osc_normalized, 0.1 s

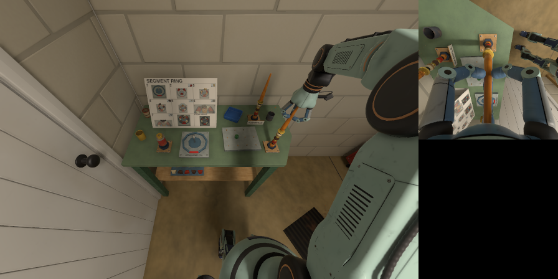R 545 -62 256, 0 1 -100, -94 35 0, 14, tips 0 -14 133, 13 7 133, -13 8 132. Base. Camera 43 223 713, 57 10 -82, 18 -98 0

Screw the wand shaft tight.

[0.000, 0.000, 0.000, 0.000, 0.000, 0.000, 0.85, 0.000, -0.032, 0.001, 0.000, 0.000, 0.000, -0.022, 0.014, 0.001, 0.000, 0.000, 0.000]
